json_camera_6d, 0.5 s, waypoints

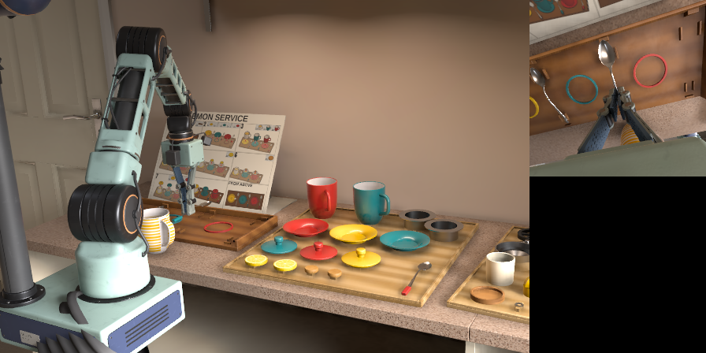R -205 82 1802, 6 96 26, 85 8 -51, 4. Base. Camera 1411, -6 -96 -27
{"arm": {"position": [-0.205, 0.082, 1.802], "rotation": [0.516, -0.252, 0.819, 0.855, 0.083, -0.513], "gripper": 0.004}, "base": [0.000, 0.000, 0.000]}

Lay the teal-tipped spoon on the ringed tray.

{"arm": {"position": [-0.203, 0.111, 1.808], "rotation": [0.527, -0.251, 0.812, 0.848, 0.086, -0.523], "gripper": 0.000}, "base": [0.000, 0.000, 0.000]}
